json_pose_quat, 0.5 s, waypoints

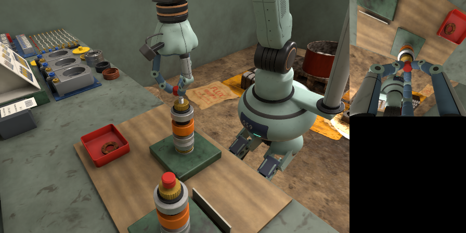R 474 86 1102, 1 0 -100, -12 -99 0, 15, tips 0 -17 145, 14 8 145, -12 7 146. Base. Camera 734 474 1365, -43 -68 -60, -81 58 -7
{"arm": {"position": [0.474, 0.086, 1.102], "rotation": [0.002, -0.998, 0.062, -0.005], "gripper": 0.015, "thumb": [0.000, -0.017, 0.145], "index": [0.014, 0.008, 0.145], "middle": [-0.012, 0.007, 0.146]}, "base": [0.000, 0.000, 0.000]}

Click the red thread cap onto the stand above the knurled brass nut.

{"arm": {"position": [0.467, 0.086, 1.098], "rotation": [0.001, -0.998, 0.061, -0.001], "gripper": 0.001, "thumb": [0.000, 0.002, 0.135], "index": [-0.009, -0.005, 0.129], "middle": [0.011, -0.007, 0.128]}}
